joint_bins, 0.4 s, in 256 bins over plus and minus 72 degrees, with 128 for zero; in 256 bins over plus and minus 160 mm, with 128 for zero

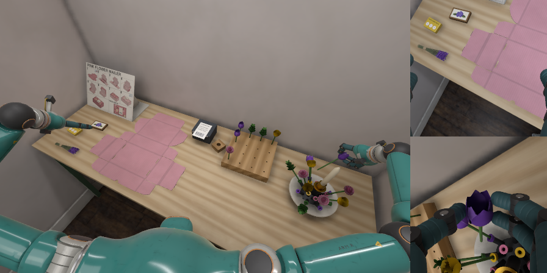R joints 89 103 -86 62 127 -57 109, 518 -667 210, 54 5 -84, -61 -67 -42, 24, tips 0 -20 145, 12 20 146, -12 21 146. L joints 30 104 21 111 -95 92 -61, 457 465 386, 60 23 -77, 8 -97 -23, 126, tips 0 75 145, 12 -74 147, -12 -74 147. Torso joints 455. Base. Camera 6 -117 898, 64 7 -76, 9 -100 -2

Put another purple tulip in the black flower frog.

116 131 124 113 137 126 135 18 128 128 128 128 128 128 128 128 128 128 128 128 128 128 128 128 255 128 128 128 128 128 128 128 128 128 128 128 128 128
